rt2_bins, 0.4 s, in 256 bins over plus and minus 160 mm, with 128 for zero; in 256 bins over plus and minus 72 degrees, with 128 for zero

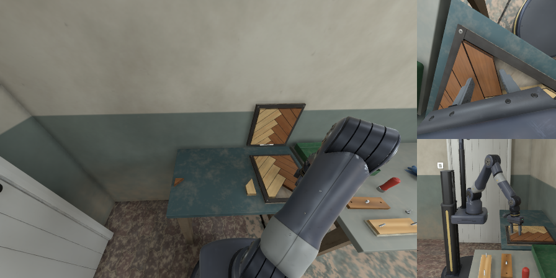R 397 -346 50, 8 -8 -99, -70 70 -11, 60. Base. Camera 25 148 733, 75 -3 -66, -4 -100 0

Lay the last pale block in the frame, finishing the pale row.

0 132 167 146 129 130 112 110 128 128 128
